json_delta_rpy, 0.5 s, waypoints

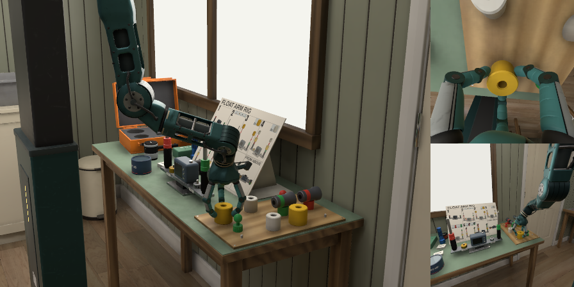R 355 -62 36, 0 0 -100, -38 -92 0, 49, tips 0 -33 152, 29 17 152, -28 16 152. Base. Camera -346 -1297 635, 46 85 -27, 88 -48 0

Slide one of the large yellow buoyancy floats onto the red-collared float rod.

{"arm": {"position": {"x": 4.8, "y": 2.3, "z": 43.3}, "rotation": {"roll": -0.6, "pitch": 0.9, "yaw": 0.0}, "grip": 0.23, "thumb": {"thumb_x": 0.0, "thumb_y": 11.4, "thumb_z": -3.6}, "index": {"index_x": -13.1, "index_y": -7.5, "index_z": -4.1}, "middle": {"middle_x": 12.7, "middle_y": -7.3, "middle_z": -4.9}}, "base": {"forward": 0.1, "left": 0.0, "turn_left": 0.0}}
